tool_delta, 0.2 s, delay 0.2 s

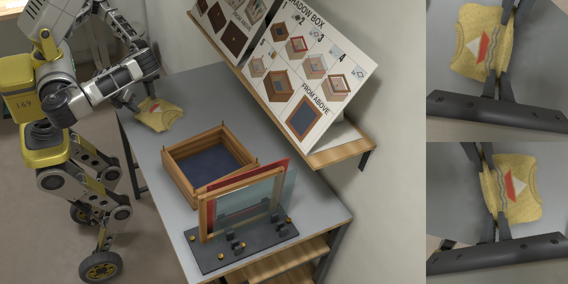R -314 1104 1249, 51 85 13, 78 -40 -48, 8. L -260 1103 1338, 19 89 -42, -78 40 48, 8. Base. Camera 1945, 0 72 70, 100 0 0

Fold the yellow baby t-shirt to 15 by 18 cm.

R499488503497500499497 L499512504503500501500 B500500500
